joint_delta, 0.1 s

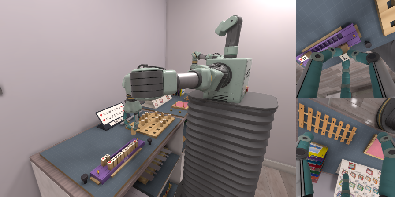R joints 114 64 -109 48 -127 122 31, 471 -642 280, 0 0 -100, 0 100 0, 142, tips 0 -82 147, 71 41 147, -71 41 147. L joints 110 81 -118 121 -122 99 -72, 358 423 144, 0 1 -100, 15 -99 -1, 15, tips 0 13 146, 15 -8 146, -14 -8 146. Torso joints 381. Base. Camera -131 872 492, 62 -73 -28, -77 -64 -2

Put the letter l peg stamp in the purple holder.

Rt500500500i500500500m500500500 L512560502371481532302485t500496498i491504496m509502496 B500500500
